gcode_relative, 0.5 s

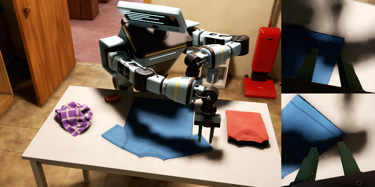R 714 -112 865, 23 -19 -95, 66 75 1, 36. L 424 20 863, 13 -10 -99, 64 77 1, 36. Base. Camera 1470 -850 1813, -72 40 -56, 49 87 -1

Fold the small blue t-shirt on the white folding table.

T1 G91 G1 X3.2 Y1.9 Z-10.2
T2 G91 G1 X0.5 Y-0.1 Z-10.1
